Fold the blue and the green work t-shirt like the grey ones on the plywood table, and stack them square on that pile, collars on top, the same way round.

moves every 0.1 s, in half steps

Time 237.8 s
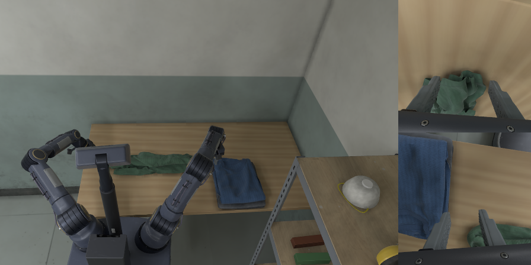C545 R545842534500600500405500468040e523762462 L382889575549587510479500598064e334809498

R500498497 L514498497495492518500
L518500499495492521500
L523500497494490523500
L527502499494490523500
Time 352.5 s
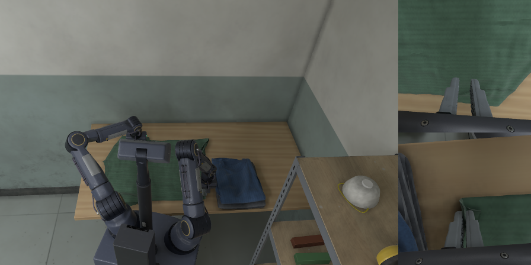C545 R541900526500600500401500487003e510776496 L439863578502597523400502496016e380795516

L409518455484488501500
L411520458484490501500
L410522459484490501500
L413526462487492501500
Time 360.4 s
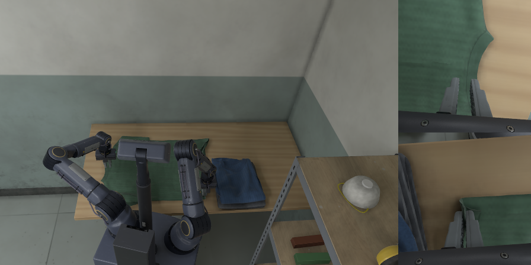C545 R541900526500600500401500487003e509776496 L397892562500600500401500487016e359805499

L516522502
L520528500500502500500
L520528500
L518528502
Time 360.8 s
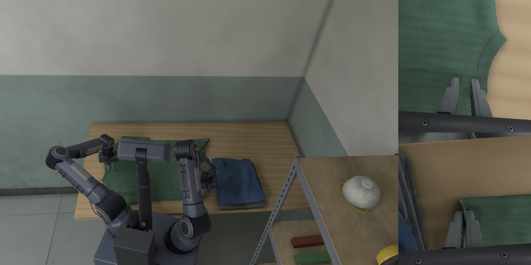C545 R541900526500600500401500487003e509776496 L401898563500600500401500487016e359808503

L517524500
L513520502500500500500
L510514499
L507506499
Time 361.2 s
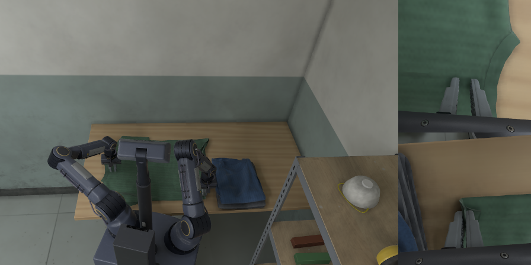C545 R541900526500600500401500487003e509776496 L403903563500600500401500487016e360812506

hold
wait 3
L500500497
L500504497
L501504499
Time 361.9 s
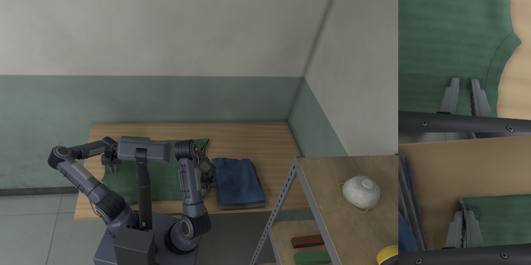C545 R541900526500600500401500487003e509776496 L404903563500600500401500487016e360812506

L501502499
L501502499
L501504499
L501504499
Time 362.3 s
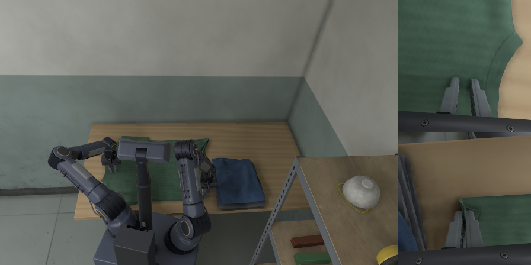C545 R541900526500600500401500487003e509776496 L404904563500600500401500487015e360813507

hold
hold
R501500499500500500521
hold
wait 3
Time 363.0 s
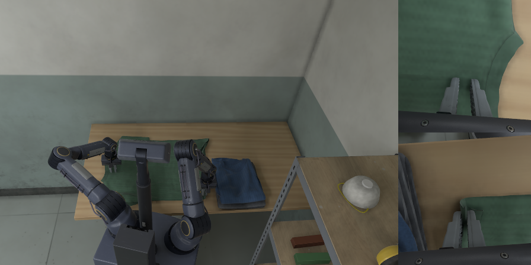C545 R541900526500600500401500487007e509777497 L404904563500600500401500488015e360813507

hold
hold
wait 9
L497502497
L492502497
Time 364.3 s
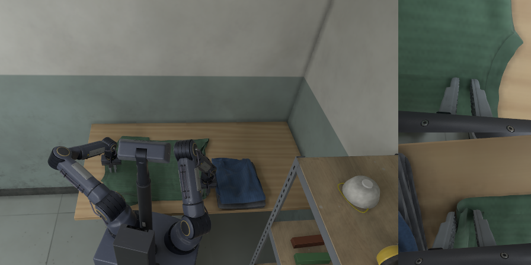C545 R541900526500600500401500487024e509777497 L403904563500600500401500488016e360813507

L482502495
L475502494
L469502494
L466502494
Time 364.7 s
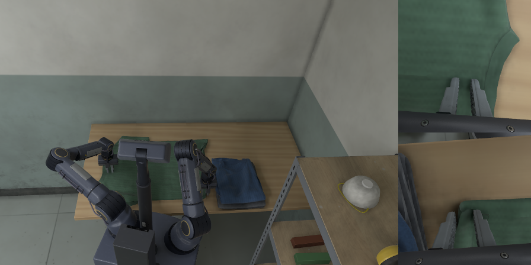C545 R541900526500600500401500487024e509777497 L399904563501600500401501488016e359812504

L462502492
L462502492
L462502492
L462502492
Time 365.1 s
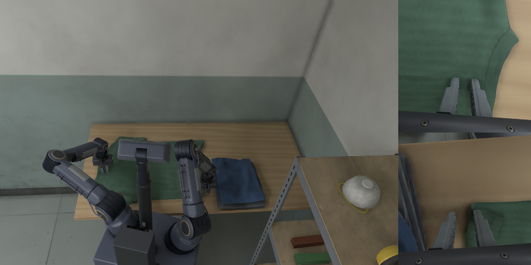C545 R541900526500600500401500487024e509777497 L391904562501600500401501488016e356812500

L462502492
L462502492
L462502492
L462502492
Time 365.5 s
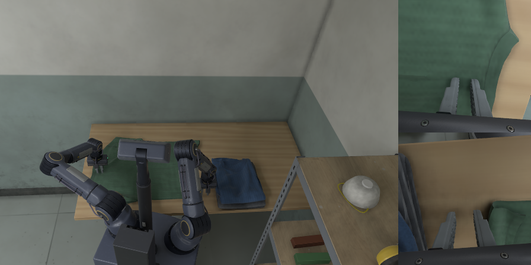C545 R541900526500600500401500487024e509777497 L383904561501600500401501488016e354811497

L461502491
L459502492
L462502492
L462502492
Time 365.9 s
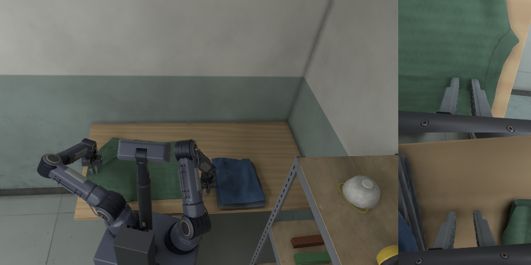C545 R541900526500600500401500487024e509777497 L375904560501600500401501488016e353811493

L462502492
L462502492
L463502491
L468502492
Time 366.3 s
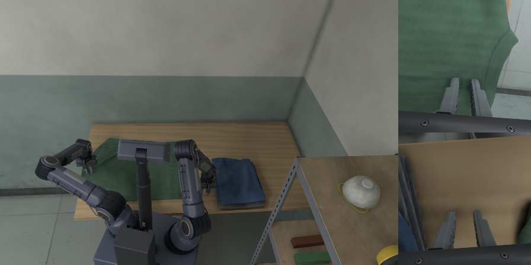C545 R541900526500600500401500487024e509777497 L368904559501600500401501488016e351812490

L472502494
L477502494
L483502494
hold
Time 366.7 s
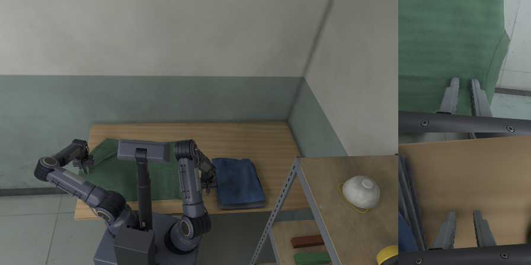C545 R541900526500600500401500487024e509777497 L364904558501600500401501488016e351812489

hold
hold
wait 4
R499488496500500500515
R493474496
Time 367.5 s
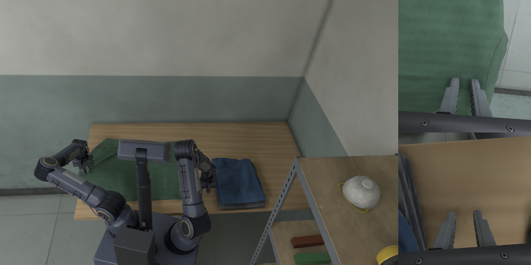C545 R541899526500600500401500487024e508776496 L364904558501600500401501488016e351812489

R487460496
R479456495
R468456495
R453460495
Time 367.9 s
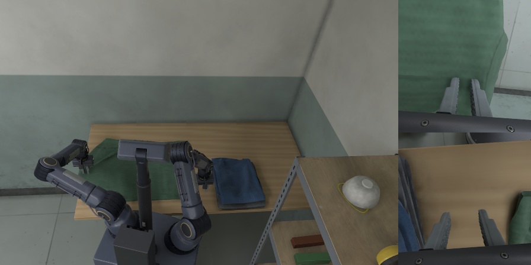C545 R535890525500600500401500487039e503771488 L364904558501600500401501488016e351812489

R445468495
R439474498
R438480499e452500468
R436486501e454506472
